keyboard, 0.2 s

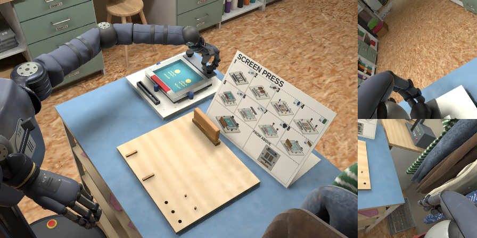R -236 734 425, 0 100 0, 99 0 -15, 96, tips 15 -12 123, 21 106 124, 4 106 125, -13 107 122, -28 104 102. L 132 989 1239, 0 100 0, -76 0 -65, 30, tips 16 -24 125, 24 -68 126, 6 -69 125, -10 -40 66, -21 -39 59. Base. Camera 1933, 0 72 69, 100 0 0

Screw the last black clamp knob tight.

L> a1 e18 x17 thumb 2 -11 -4 index -1 5 -2 middle 0 5 -2 ring 0 0 -3 little 1 0 -2
